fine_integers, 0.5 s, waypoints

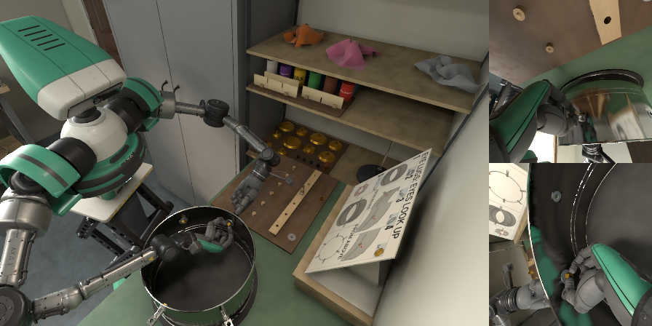R 461 -33 112, 21 98 -1, 58 -13 -80, 2, tips 17 34 106, 18 57 108, 6 45 62, -10 43 56, -22 42 51. L 472 15 114, -22 -98 0, 29 -7 95, 0, tips 16 -37 124, 17 -53 125, 7 -45 65, -10 -42 57, -22 -41 52. Base. Camera 664 -488 833, -23 70 -68, 95 32 0
46073,-3276,11239,-15819,-3368,-6630,243,1731,3387,10620,1833,5749,10818,646,4511,6250,-995,4313,5617,-2184,4175,5107,47185,1481,11393,15851,663,-4127,0,1599,-3748,12361,1671,-5329,12512,663,-4475,6459,-972,-4234,5741,-2161,-4112,5231,0,0,0

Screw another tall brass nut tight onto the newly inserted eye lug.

46062,-3249,11276,-15826,-3372,-6635,0,1753,3943,10274,1943,5098,10484,650,4435,6328,-1005,4337,5606,-2122,4086,5176,47107,1448,11453,15859,2754,-6155,26,1725,-4639,12061,1771,-4572,12246,662,-4471,6286,-1053,-4341,5584,-2166,-4214,5112,6,-18,-12
